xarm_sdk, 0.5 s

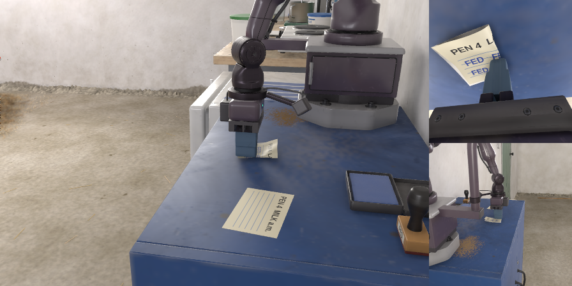R 316 -199 916, 0 0 -100, 100 1 0, 0. Camera 1066 -98 1220, -91 -20 -36, -21 98 -1
arm.set_servo_cartesian([316.4, -199.3, 916.1, 179.8, -0.1, 90.5])
arm.set_gripper_position(0)

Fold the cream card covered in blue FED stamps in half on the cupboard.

arm.set_servo_cartesian([317.1, -169.2, 988.4, 179.6, 0.0, 93.9])
arm.set_gripper_position(362)
